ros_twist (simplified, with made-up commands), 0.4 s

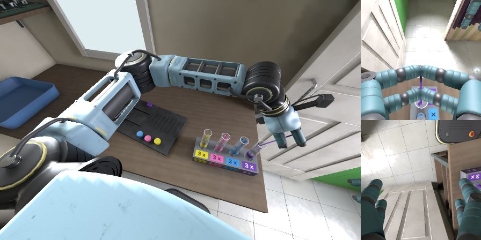R 327 -385 251, 0 0 -100, 0 100 0, 112, tips 19 -66 131, 19 66 131, -19 66 131, -19 -66 131. L 419 -185 254, 15 -71 -69, -98 -19 -1, 0, tips 19 6 109, 19 -7 110, -19 -5 109, -19 6 109. Base. Head 26 53. Camera 119 31 565, 53 26 -80, 44 -90 0

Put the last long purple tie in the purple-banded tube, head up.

right_twist: {linear: {x: 0.000, y: 0.000, z: 0.000}, angular: {x: 0.00, y: 0.00, z: 0.00}}
right_gripper: {position: 0.112}
right_thumb: {thumb_x: 0.000, thumb_y: 0.000, thumb_z: 0.000}
right_index: {index_x: 0.000, index_y: 0.000, index_z: 0.000}
right_middle: {middle_x: 0.000, middle_y: 0.000, middle_z: 0.000}
right_ring: {ring_x: 0.000, ring_y: 0.000, ring_z: 0.000}
left_twist: {linear: {x: -0.012, y: 0.070, z: -0.134}, angular: {x: 0.37, y: 0.13, z: 0.00}}
left_gripper: {position: 0.000}
left_thumb: {thumb_x: 0.000, thumb_y: 0.000, thumb_z: 0.000}
left_index: {index_x: 0.000, index_y: 0.000, index_z: 0.000}
left_middle: {middle_x: 0.000, middle_y: 0.000, middle_z: 0.000}
left_ring: {ring_x: 0.000, ring_y: 0.000, ring_z: 0.000}
cmd_vel: {linear: {x: 0.000, y: 0.000}, angular: {z: 0.000}}
head: {pan: 0.00, tilt: 0.00}
